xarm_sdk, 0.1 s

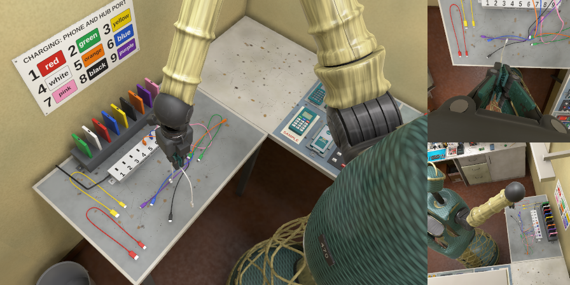R 464 -338 317, 1 0 -100, -91 -42 -1, 2. Camera 506 108 1117, -17 -51 -84, -98 20 7
arm.set_servo_cartesian([464.3, -338.4, 316.9, -179.5, -0.1, -65.1])
arm.set_gripper_position(15)

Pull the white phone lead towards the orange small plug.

arm.set_servo_cartesian([466.1, -346.5, 322.4, -179.7, -0.3, -56.3])
arm.set_gripper_position(0)
